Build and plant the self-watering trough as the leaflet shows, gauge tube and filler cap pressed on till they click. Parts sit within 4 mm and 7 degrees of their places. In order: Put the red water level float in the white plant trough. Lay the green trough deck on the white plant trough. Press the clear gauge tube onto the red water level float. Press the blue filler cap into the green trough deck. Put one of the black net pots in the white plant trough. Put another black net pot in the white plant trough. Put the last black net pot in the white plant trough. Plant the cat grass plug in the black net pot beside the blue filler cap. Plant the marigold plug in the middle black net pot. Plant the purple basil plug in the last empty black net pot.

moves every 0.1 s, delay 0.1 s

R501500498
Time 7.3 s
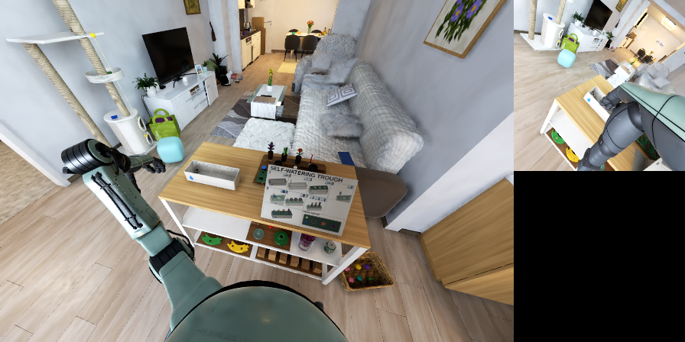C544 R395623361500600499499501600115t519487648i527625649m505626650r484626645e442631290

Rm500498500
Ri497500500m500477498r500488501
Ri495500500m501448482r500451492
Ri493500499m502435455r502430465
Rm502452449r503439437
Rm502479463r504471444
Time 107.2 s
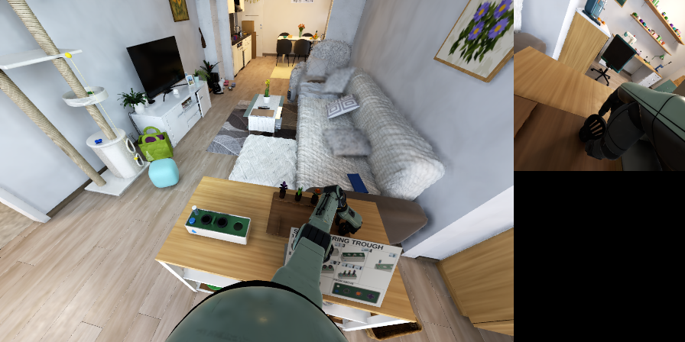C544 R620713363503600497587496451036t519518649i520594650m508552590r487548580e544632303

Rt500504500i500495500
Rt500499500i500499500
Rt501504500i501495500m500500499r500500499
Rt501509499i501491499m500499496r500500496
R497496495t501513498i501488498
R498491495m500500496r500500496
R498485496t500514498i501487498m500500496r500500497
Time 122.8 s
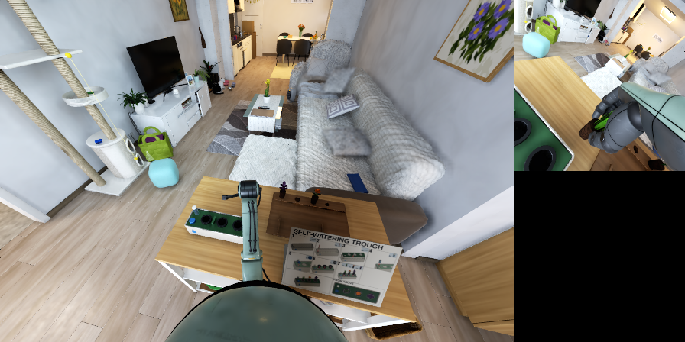C544 R485680382501600500496500600026t520533649i531578650m508578650r486551567e498663272

R447499487
R446500487
R446502488
R446504489
R449508490
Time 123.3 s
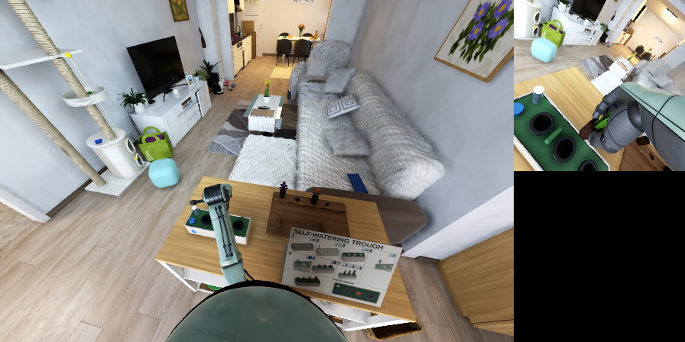C544 R452680374501600500496500600026t520533649i531578650m508578649r486551567e486662271

R453513490
R463515492
R477514495
R490510497
R498504498500499501500
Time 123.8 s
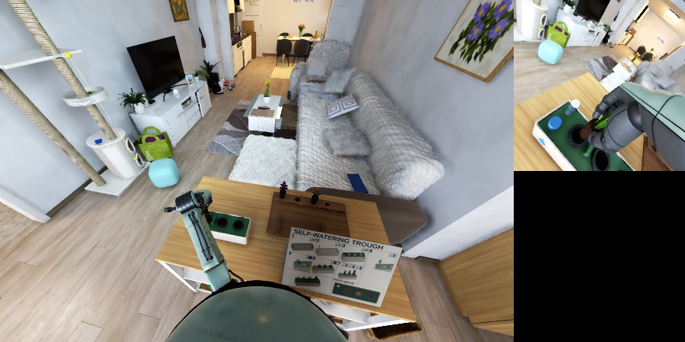C544 R432687371501600499496501600026t520533649i531578650m508578649r486551567e481661270

R500501499
hold
Rt501509498i499495499
R500502499
R501506499499500500500
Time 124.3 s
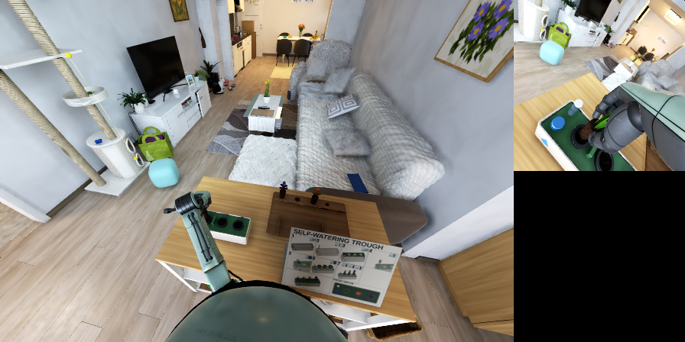C544 R432688371500600499495501600026t520533649i531577650m508578649r486551567e481661270

R501513499498500501500
R500522500
R500527499
R500526498
R500520498
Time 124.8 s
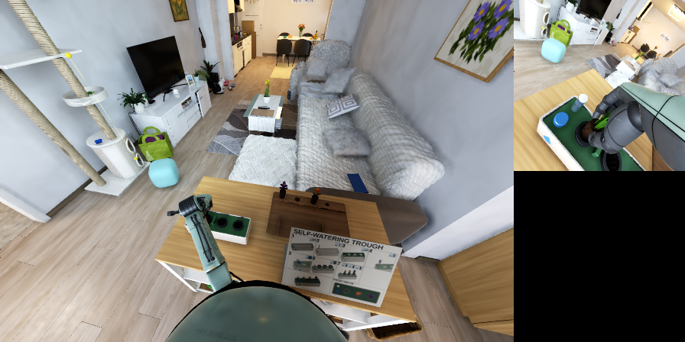C544 R432696371499600497495503600026t520533649i531577650m508578649r486551567e482662269

R501514498
R501508499
R500504499
hold
hold
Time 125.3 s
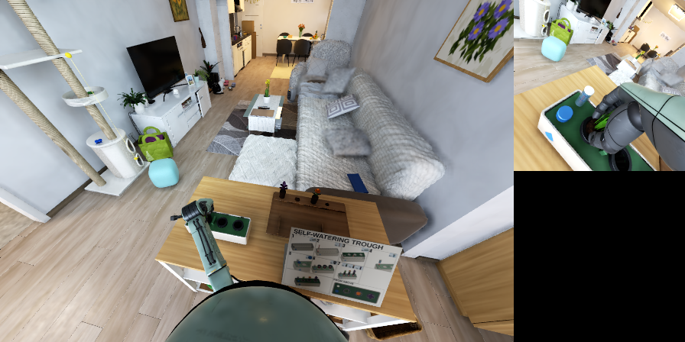C544 R432703371499600497495503600026t520533649i531577650m508578649r486551567e483663267

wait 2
Rt501507498m500497499
R500501499t500503500i500498500m500499500
Rt500499500i500501500m500501500
R500499499
R500493498i500501500m500501500
R500486498t500499500i500501500m500501500
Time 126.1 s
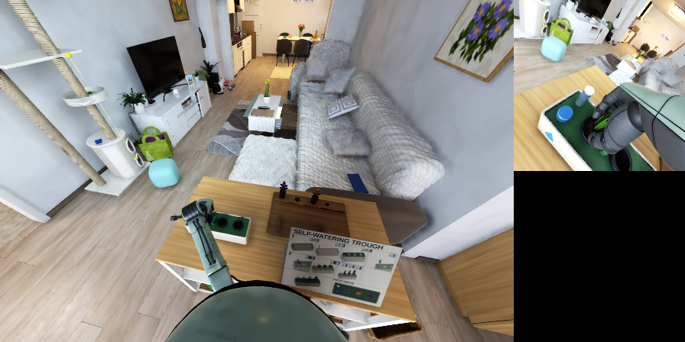C544 R432703371499600497495503600029t519531649i531579650m508579650r486551567e483663267

R500474499t500498500i500503500m500503500
R500463499t500494500i500508500m500507500r500499503
R500462499t500491500i500510500m500509500r500497507
R502467499t500490500i500511500m500511500r500498509
R512475502500501499500t500492500i500509500m500509500r500498508
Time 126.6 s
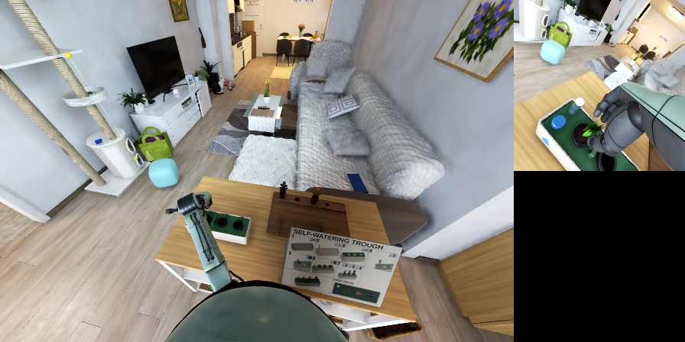C544 R432686371499600498495502600045t519524649i531588650m508588650r487549572e481661271

R525482505500503499500r500500506
R539487508500504500500
R548489510500505500500
R552491511500505499500r500500501
R552493511500505499500
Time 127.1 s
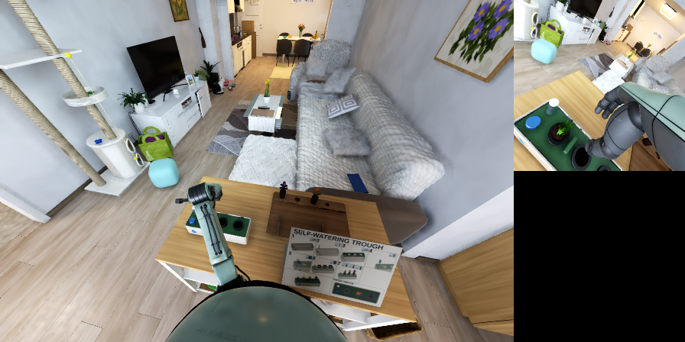C544 R448678375499600498501502600058t519518649i531595650m508595650r487549579e485661273

R551495512500505500500
R552496512500505500500
R553499512500505499500
R552503511501505499500
R552503511501505499500
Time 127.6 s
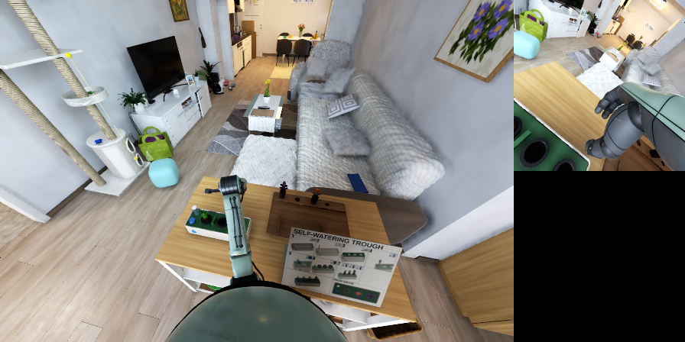C544 R480675383499600498511502599058t519517649i531595650m508595650r487548580e496661277

R552502511500505499500
R552502512500506499500
R552502512501506499500
R552501512501505499500
R552501511501505500500
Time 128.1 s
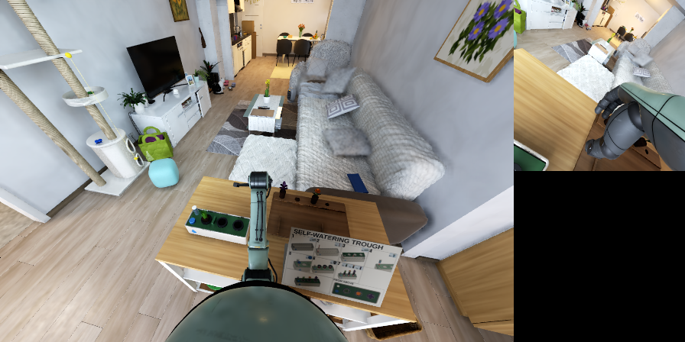C544 R510677391499600498521502598058t519517649i531595650m508595650r487548580e505658282

R552500511501505500500
R552501511501505499500
R552501512501505499500
R552502512501505499500
R552503512501505499500
